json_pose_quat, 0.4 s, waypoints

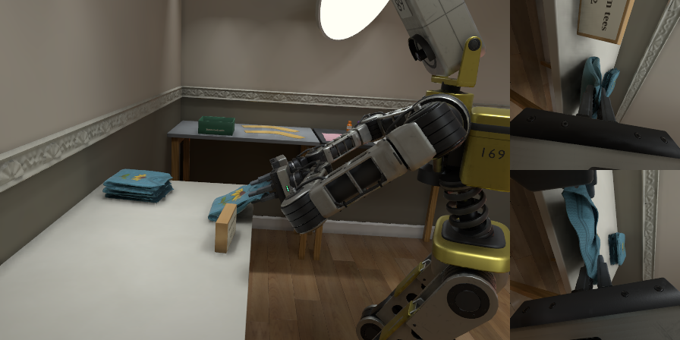R 550 -41 855, 76 51 -41, 34 23 91, 8. L 504 58 856, 87 26 -42, 40 12 91, 9. Base. Camera 9 1096 1255, 42 -87 -27, -89 -45 6
{"right": {"position": [0.550, -0.041, 0.855], "rotation": [0.256, 0.396, 0.742, 0.477], "gripper": 0.008}, "left": {"position": [0.504, 0.058, 0.856], "rotation": [0.323, 0.503, 0.675, 0.432], "gripper": 0.009}, "base": [0.000, 0.000, 0.000]}

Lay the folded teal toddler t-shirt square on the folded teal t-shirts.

{"right": {"position": [0.610, -0.013, 0.999], "rotation": [0.226, 0.457, 0.772, 0.379], "gripper": 0.004}, "left": {"position": [0.574, 0.089, 0.999], "rotation": [0.280, 0.569, 0.694, 0.341], "gripper": 0.005}}
